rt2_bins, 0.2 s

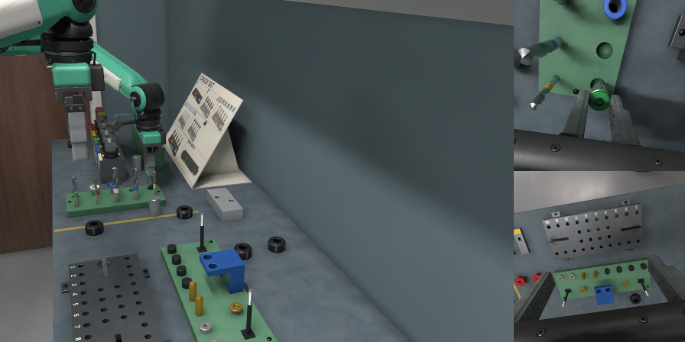R 461 -426 333, 0 0 -100, 0 100 0, 110. L 659 48 74, 0 0 -100, 1 100 0, 24. Base. Camera 436 -1146 568, 39 84 -38, 91 -40 6

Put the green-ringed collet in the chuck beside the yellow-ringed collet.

0 128 128 128 128 128 128 0 125 141 154 128 128 128 253 128 128 128
